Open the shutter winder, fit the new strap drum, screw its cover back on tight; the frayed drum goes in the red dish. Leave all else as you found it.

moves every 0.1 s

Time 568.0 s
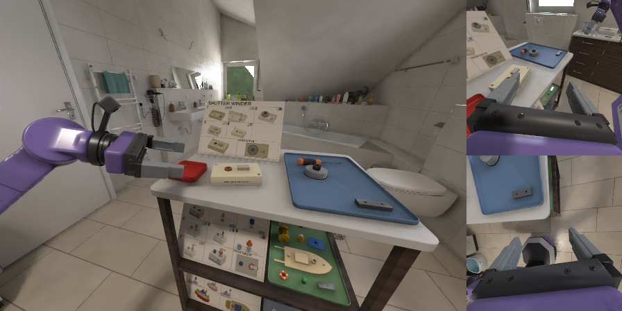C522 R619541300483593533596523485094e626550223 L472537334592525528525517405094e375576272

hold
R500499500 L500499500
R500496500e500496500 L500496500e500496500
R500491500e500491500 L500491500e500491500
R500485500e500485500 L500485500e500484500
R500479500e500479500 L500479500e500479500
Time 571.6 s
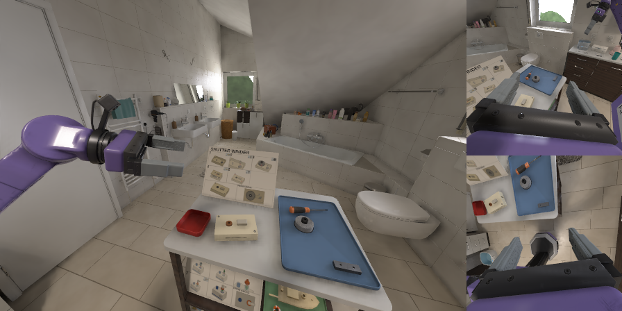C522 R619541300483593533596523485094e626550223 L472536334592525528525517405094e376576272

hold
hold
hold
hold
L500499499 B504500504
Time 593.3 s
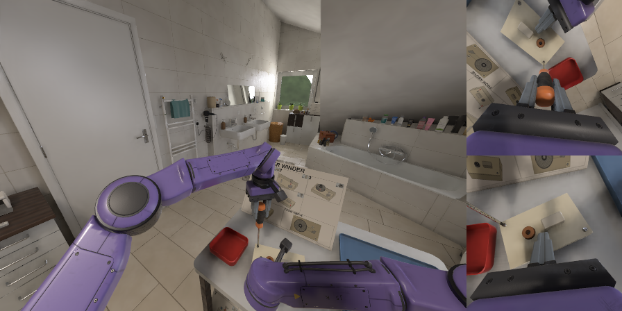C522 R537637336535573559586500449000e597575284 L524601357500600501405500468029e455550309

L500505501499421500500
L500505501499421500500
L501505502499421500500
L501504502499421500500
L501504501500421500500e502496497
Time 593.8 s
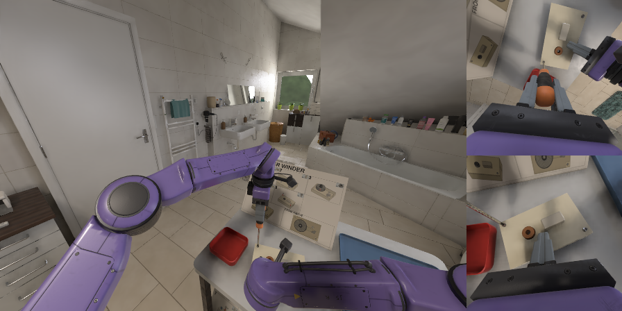C522 R537637335535573559586500449000e596575284 L524601357500600500485500401029e456550309

L501504501500420500500
L501504501500420500500
L502504503499421501500
L502504503499421501500
L502504504499421501500
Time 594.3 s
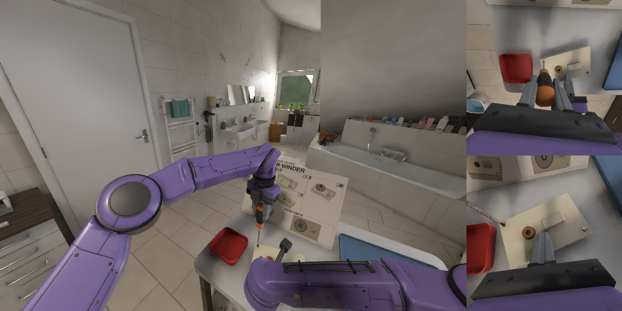C522 R537637335535573559586500449000e596575284 L524601357500600500581500442029e457548308

L500504502500421500500
L500504503500421500500
L500504503500421500500
L500504504499421500500
L499504504499421500500
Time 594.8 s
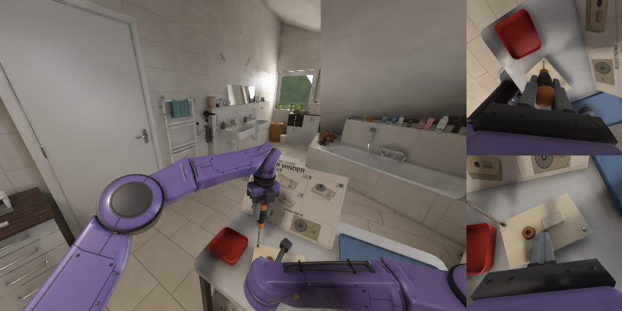C522 R537637335535573559586500449000e597575284 L525601357500600501593499536029e458548307

L499504504499421500500e504497497
L499504504499420500500
L500504504499420501500
L499504503499421501500
L500504502500421501500
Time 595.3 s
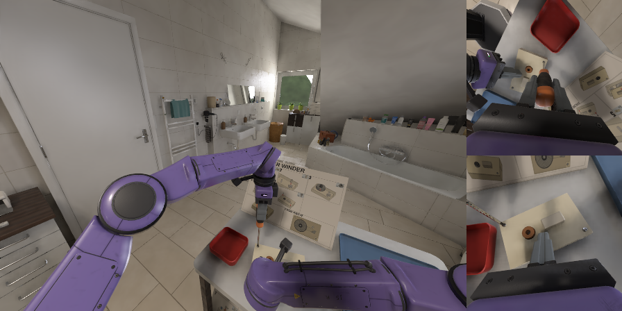C522 R537637335535573559586500449000e597575284 L524601358500600500499500600029e459547306

L498504501500421500500
L498504501500425500500
L499504501500445500500
L499504502499469500500
hold
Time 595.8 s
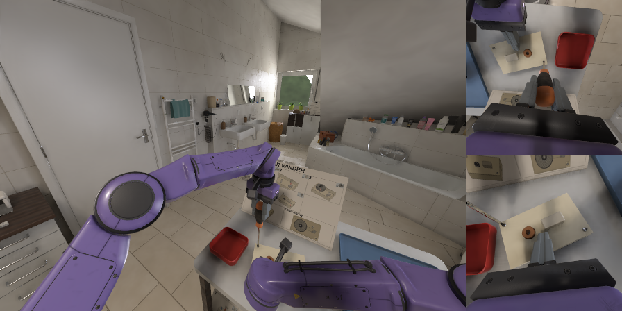C522 R537637335535573559586500449000e597575284 L524601358500600501421499561029e459545305

hold
hold
hold
L500500503499505500500
L500497503499513500500
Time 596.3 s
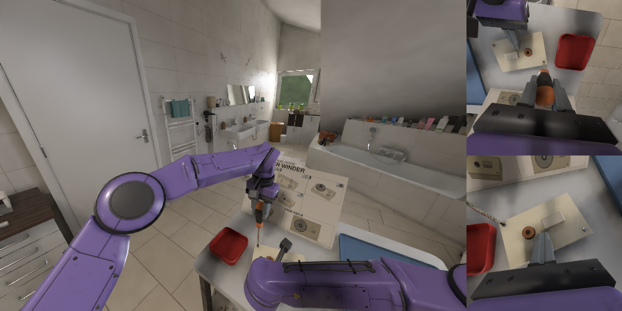C522 R537637335535573559586500449000e597575284 L524601358500600500421500561029e459545305

L500496503499534500500
L501497502500554500500
L501499501500570500500
L501501502500577500500
L501501501500579500500
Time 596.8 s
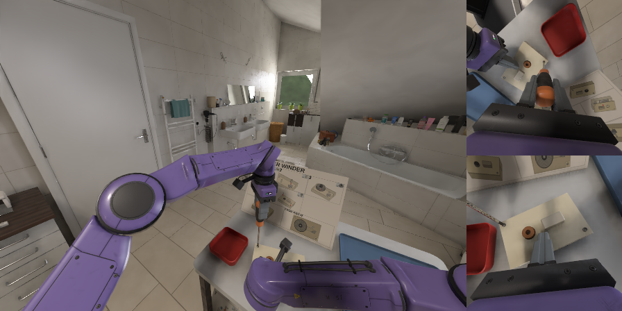C522 R537637335535573559586500449000e596575284 L524599358500600500490500599029e459546306

L501501502500580500500
L502500501500580500500
L501500501500580500500
L501501500500580500500
L500501500500580500500
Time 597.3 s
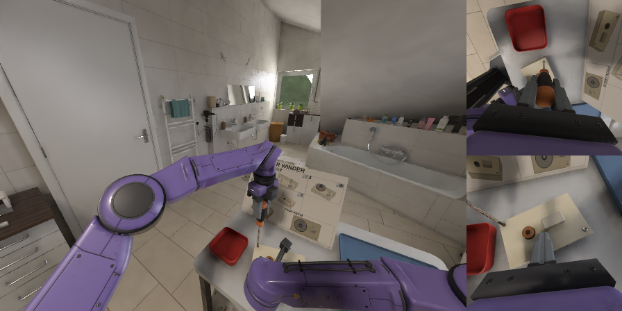C522 R537637335535573559586500449000e596575284 L525599357500600500585500553029e458548307

L500501500500580500500e498499500
L499501500500580500500
L499501500500580500500
L499501500500579500500
L499501500500579500500
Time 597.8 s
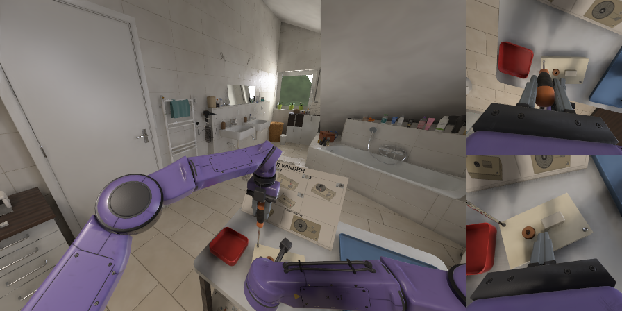C522 R537637335535573559586500449000e596575284 L524600357500600501584500446029e457548307

L499501501500579500500
L498501503499580500500
L498501503499580500500
L498501503499580500500
L499501502500578500500
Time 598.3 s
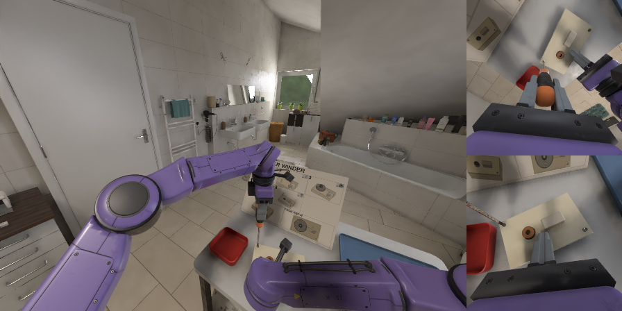C522 R537637335535573559586500449000e597575284 L524600357500600500489500401029e456549308

L499501502500570500500
L499502503500557500500
L499504502500537500500
L500507502500515500500
L501507501500483500500
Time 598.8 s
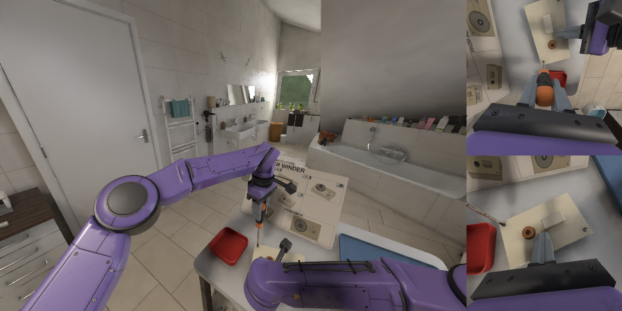C522 R537637335535573559586500449000e597575284 L523601357500600501433501425029e455549308

L501505502499454500500e503498498
L501503501499433500500e503497497
L501503502499424500500
L503503501500422501500
L503503501500422501500
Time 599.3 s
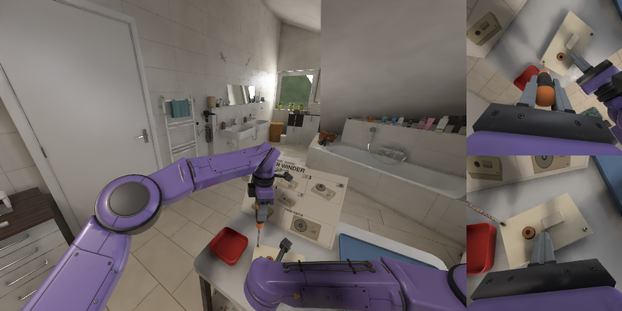C522 R537637335535573559586500449000e597575284 L524601357500600500518500402029e456549308

R501511500 L501503501500421500500
L501503502500421500500
L500503502500421499500
L501503503499421500500
L501503504499421500500
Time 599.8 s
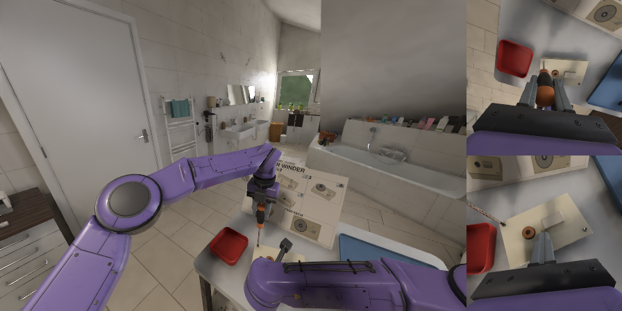C522 R537637335535573559586500449000e597575284 L525601357500600501596500471029e457548307

L501503504499421500500
L500503504499421500500
L502503503500421501500
L499503504499421500500e504496497
L500503504499422501500e504497496
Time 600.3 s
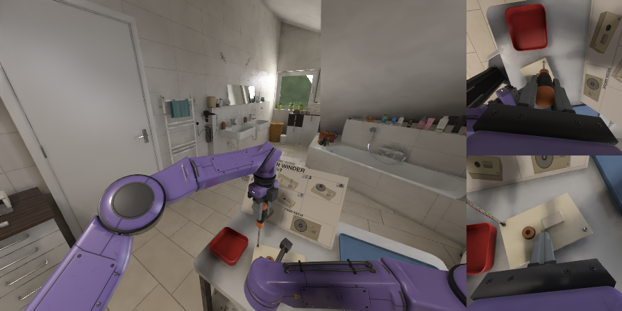C522 R537637335535573559586500449000e597575284 L525601358500600501577500564029e458548307

L499503502500422500500e502495497
L500503502500422501500
L500503502500421501500
L499503503499421500500
L499503503499421500500
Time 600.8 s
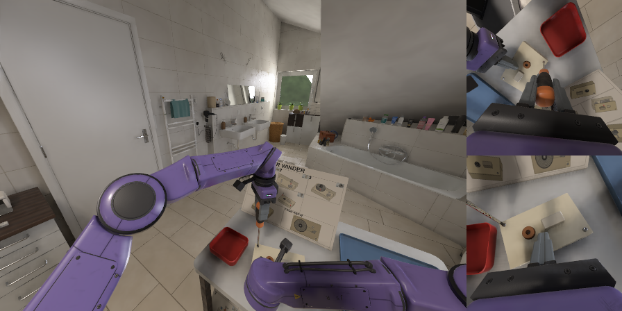C522 R537637335535573559586500449000e597575284 L524601358500600501469499595029e459547306

L498503503499425500500
L499503503499445500500
L499503501500469500500
hold
hold
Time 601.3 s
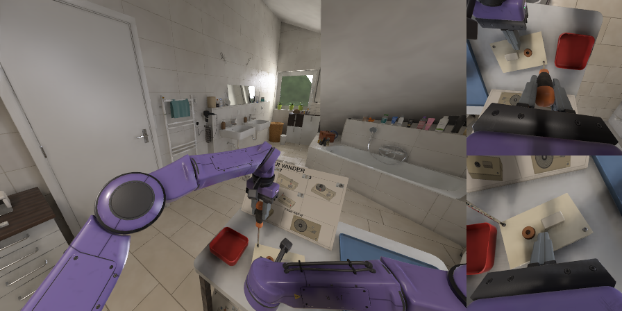C522 R537637335535573559586500449000e597575284 L524601358500600501421500561029e459546305

hold
hold
L500499503499505500500
L500496503499513500500
L500496503499534500500
L501497502500554500500
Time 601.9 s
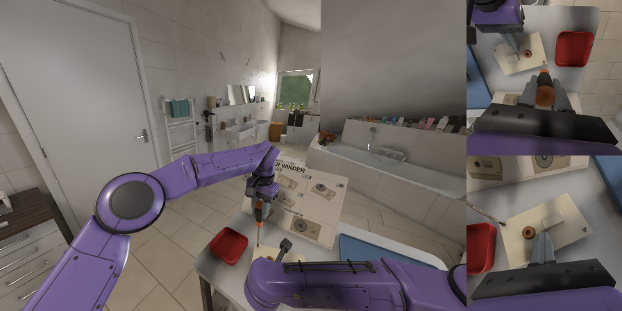C522 R537637335535573559586500449000e597575284 L524599358500600500430500571029e459546305

R501510500 L501500502500570500500
L502500502500577500500
L503501501500579501500
L503501500500580501500
L502501501500580500500
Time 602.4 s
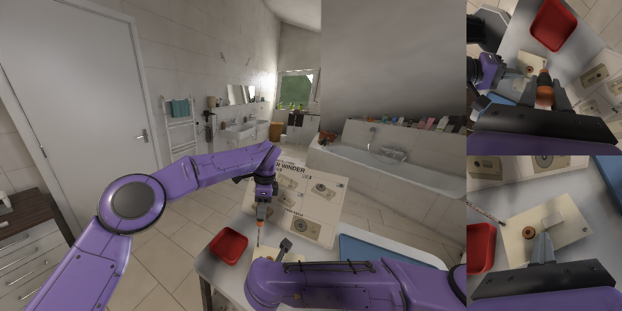C522 R537637335535573559586500449000e597575284 L524599358500600500514500599029e459547306

L501501500500580500500
L500501500500580500500e498499500
L500501500500580500500
L499501500500580500500
L499501500500580500500
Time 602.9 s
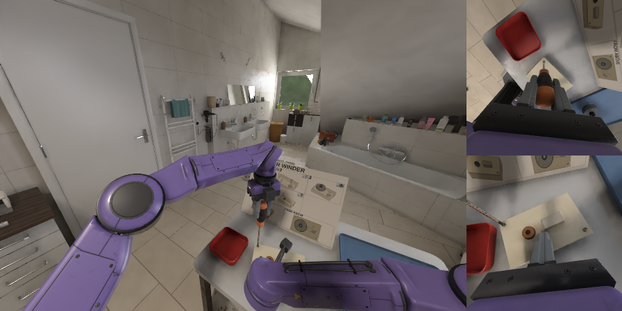C522 R537637335535573559586500449000e597575284 L525599357500600501598500519029e458547306

L499501500500580500500
L499501502499580500500
L499500502499579500500
L499501503499579500500
L499501501500580500500
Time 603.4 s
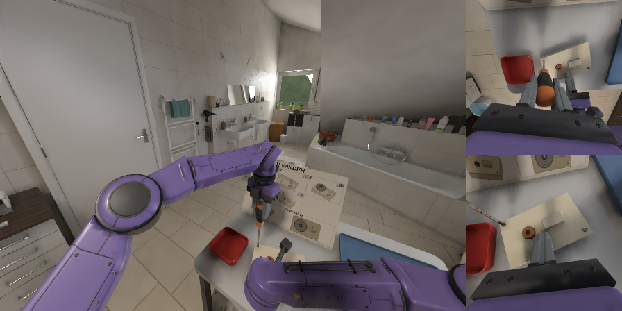C522 R537637335535573559586500449000e597575284 L524599357500600500569500427029e457548307

L499501502500580500500
L499500502500580500500
L499501502500578500500
L499501502500570500500
L499503502500557500500
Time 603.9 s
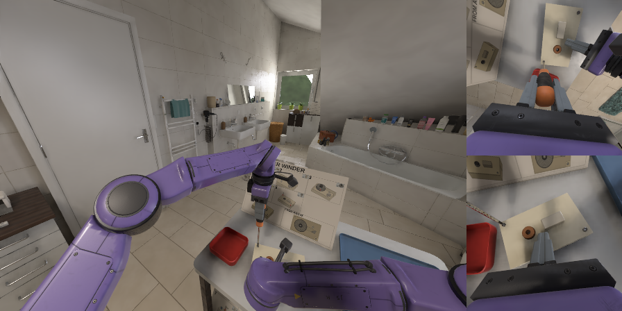C522 R537637335535573559586500449000e597575284 L524599357500600501456501410029e456549308

L500505503499537500500
L500507503499515500500
L500507502499482500500
L500504501500453500500e500497499
L502503500500433501500e502496497
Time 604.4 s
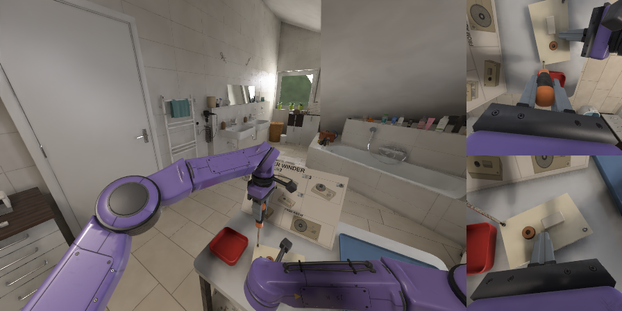C522 R537637335535573559586500449000e597575284 L523600357500600500446500416029e455550309

L503503500500425501500
R501511500 L503503500500422501500
L502503501500422500500
L502503502500421500500
L500503503499421499500
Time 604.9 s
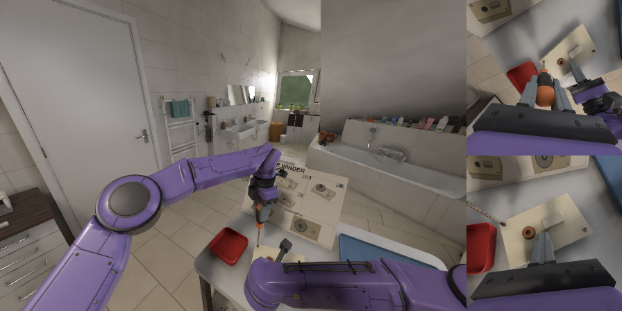C522 R537637335535573559586500449000e597575284 L524601357500600501547501412029e456549308

L502503504499421500500
L502503502500422500500
L501503502500422500500e503498498
L501503503500421500500
L499503504499421499500
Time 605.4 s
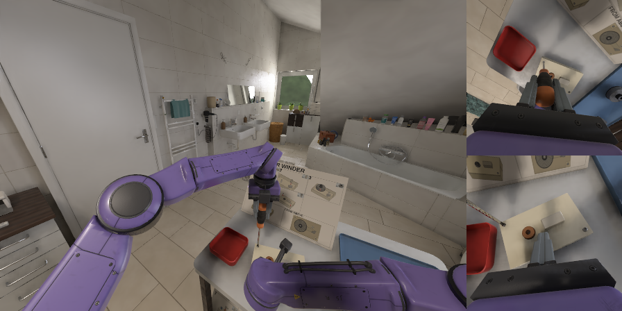C522 R537637335535573559586500449000e597575284 L525601357500600501600500502029e457548307

L501503504499421500500
L500503504499422500500
L501503503500421501500
L499503503500421500500e503496497
L499503502500421500500
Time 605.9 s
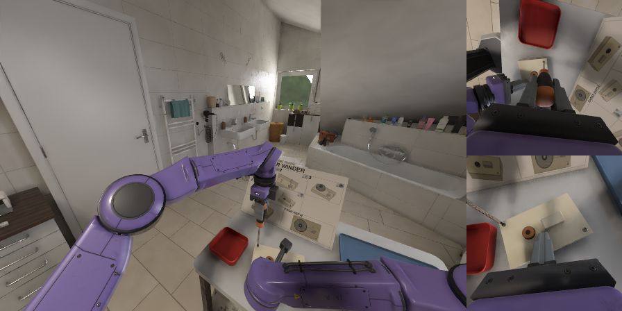C522 R537637335535573559586500449000e597575284 L525600358500600501543499590029e458548307

L499503504499422500500
L499503503499422500500
L499503503499422500500
L499503501500425500500
L499503501500445500500
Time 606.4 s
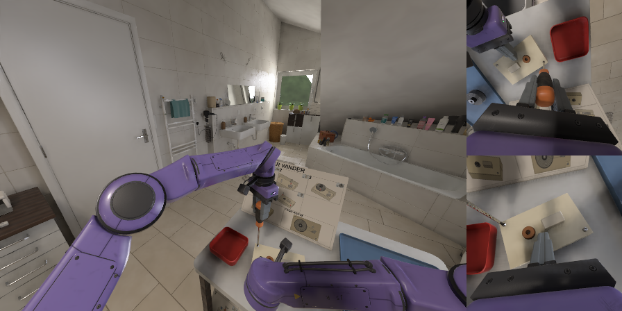C522 R537637335535573559586500449000e597575284 L524600358500600501441500580029e459546306

hold
hold
L500503503499497500500
hold
hold
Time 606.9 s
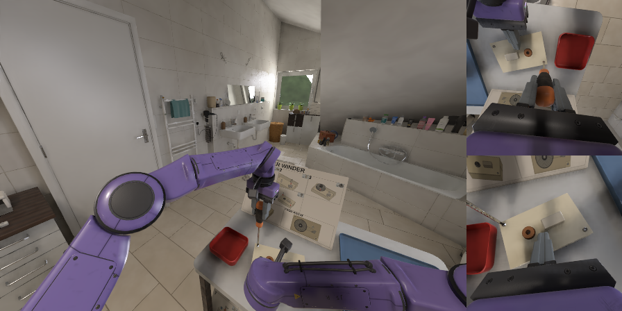C522 R537637335535573559586500449000e597575284 L524600358500600501421500561029e459546305

L500503502
L500501503499503500500
L500498503499508500500
L500496503499523500500
L500496502500544500500
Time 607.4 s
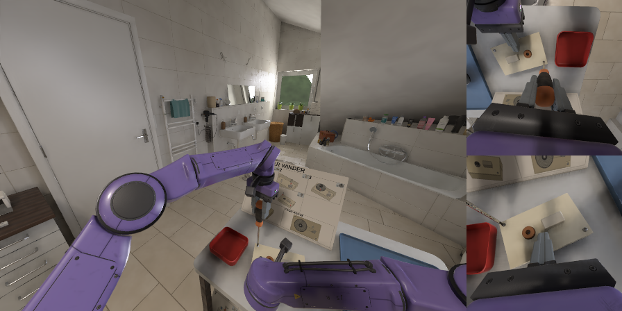C522 R537637335535573559586500449000e597575284 L524600358500600500426500568029e459546305

L501498502500564500500
L502500501500575500500
L502501501500579500500
L502501501500579500500
L501501501500580500500
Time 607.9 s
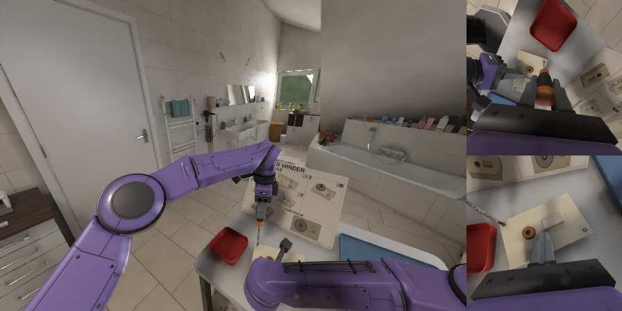C522 R537637335535573559586500449000e597575284 L524599358500600500526500597029e459547306

L501500501500579500500
L501501501500580500500
L501501500500580500500e499499500
L500501500500580500500
L500501500500580500500
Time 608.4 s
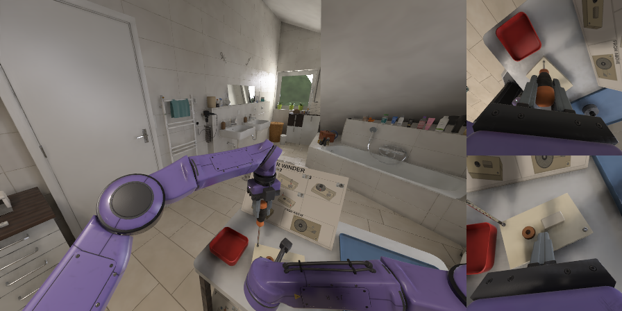C522 R537637335535573559586500449000e597575284 L525599357500600500598500519029e458548307

L499501500500580500500
L499501500500580500500
L499501501500580500500
L499501502499580500500
L498501503499580500500
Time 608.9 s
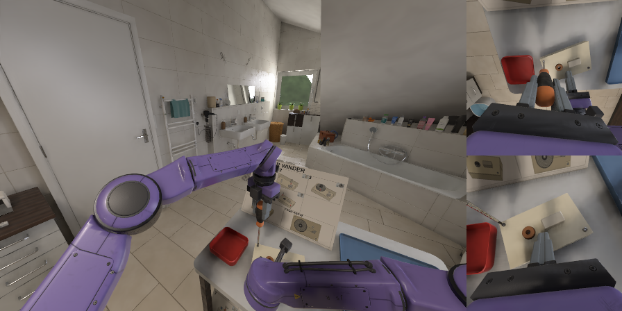C522 R537637335535573559586500449000e597575284 L524599357500600500559500420029e457548307

L499501503499580500500
L499501502500579500500
L500501502500580500500
L499501503500574500500
L499502503500565500500
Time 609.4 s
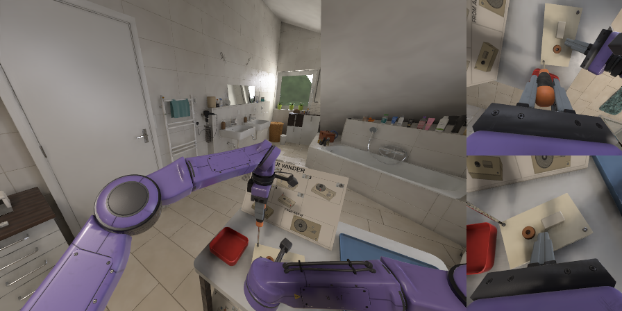C522 R537637335535573559586500449000e597575284 L524599357500600500456500410029e456549308

L499504502500547500500
L500507501500527500500
L500507503499499500500
L500506502499467500500e502499500
L501504501499441500500
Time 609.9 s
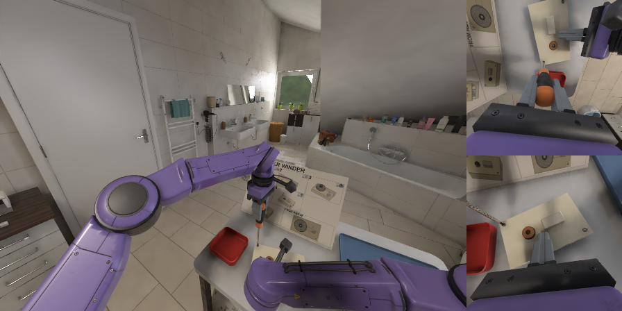C522 R537637335535573559586500449000e597575284 L523600357501600500445500416029e455550309

L502503500500427501500
L503503500500423501500
L501503501499421500500
L501503502499421500500
L502503503499421500500
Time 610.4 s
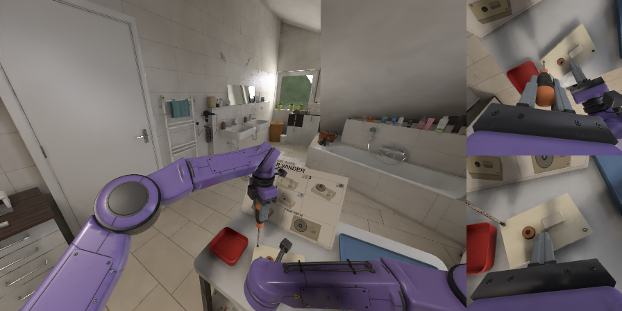C522 R537637335535573559586501449000e597575284 L524600357500600501537500407029e456549308

L501503503499421500500
L503503502500421501500
L501503502500421500500
L501503502500421500500e504496498
L501503503500421500500
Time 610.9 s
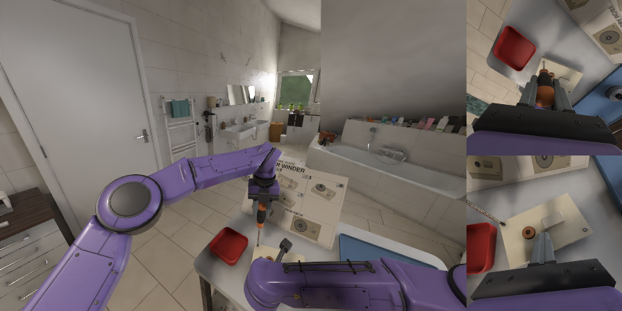C522 R537637335535573559586500449000e597575284 L524600357500600501600500491029e457548308

L500503504499421500500
L500503504499421500500
L500503504499421500500
L500503504499420501500
L500503504499420501500
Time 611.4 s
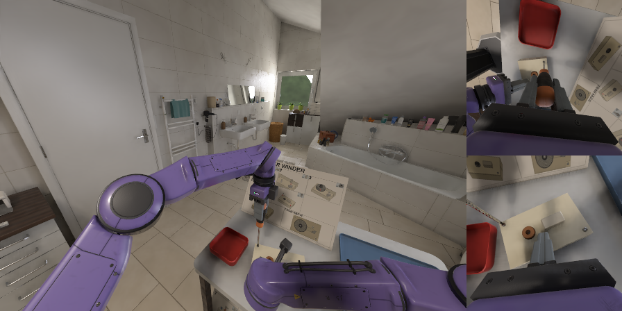C522 R537637335535573559586500449000e597575284 L524600358501600500554499584029e458548307

L500503502500421501500
L498503502500421500500
L498503502500421500500e501494496
L498503503499421500500
L500503503499434501500
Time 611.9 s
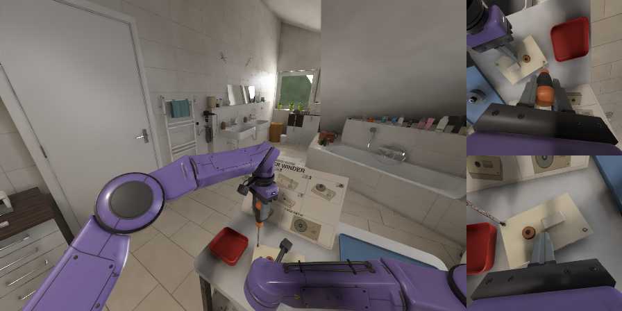C522 R537637335535573559586500449000e597575284 L524600358501600500440500580029e458546306

L500503502499457501500
L500503502
hold
hold
hold
L499499501500505500500
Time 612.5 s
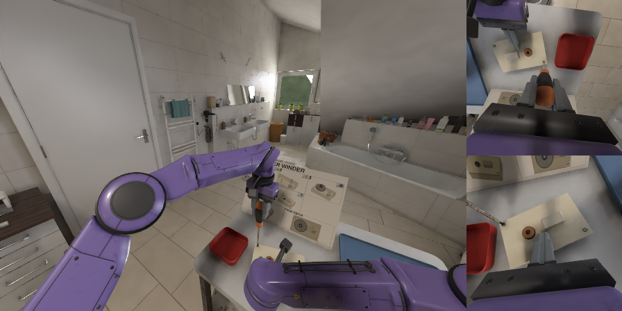C522 R537637335535573559586500449000e597575284 L524600358500600500421500561029e459546305

L500496501500513500500
L500496502500534500500
L502497502500555501500
L502500502500571501500
L503500502500577501500
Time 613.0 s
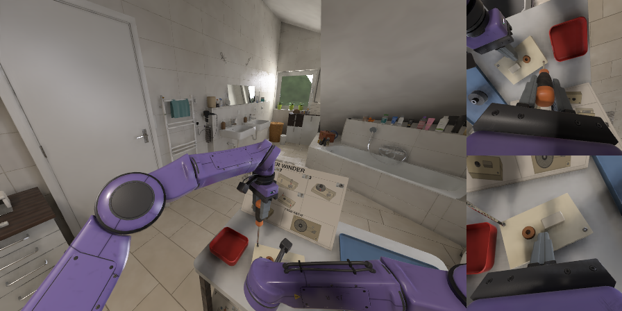C522 R537637335535573559586500449000e597575284 L524599358500600500451500587029e459546305

L501501501500579500500
L501501501500579500500
L501501500500580500500
L501501501500580500500
L501501502499580500500
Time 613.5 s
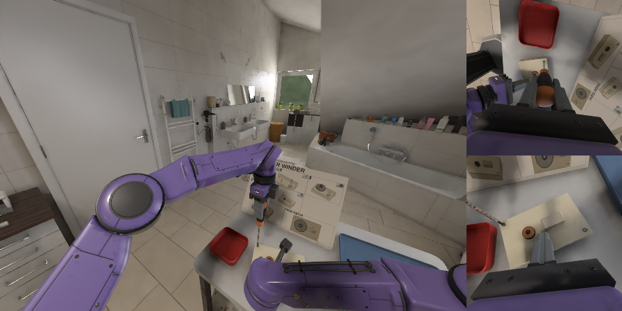C522 R537637335535573559586500449000e597575284 L524599357500600501565500576029e458547306

L500501501500580500500
L500501500500580500500
L500501500500580500500
L499501500500580500500
L499501501500580500500
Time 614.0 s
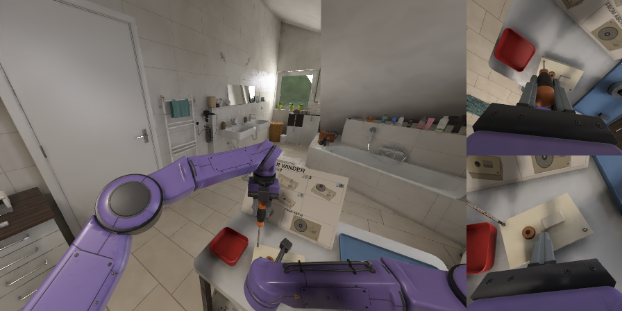C522 R537637335535573559586500449000e597575284 L524599357500600500597500475029e457548307

L499501501500580500500
L499501502500580500500
L500501501500580501500
L500501502500580501500
L500501502500580501500e501499499
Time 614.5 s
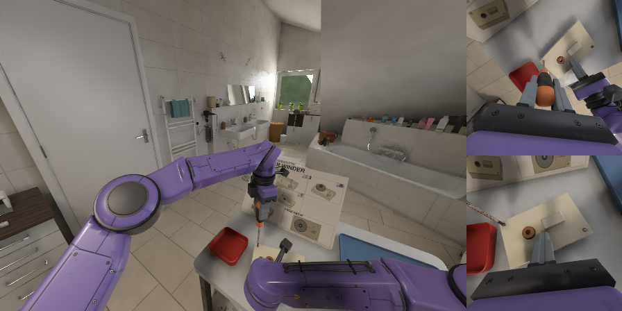C522 R537637335535573559586500449000e597575284 L524599357500600501519501402029e456549308

L499501504499578500500
L499501504499569500500
L499502504499557500500
L499505502500537500500
L499508502500515500500
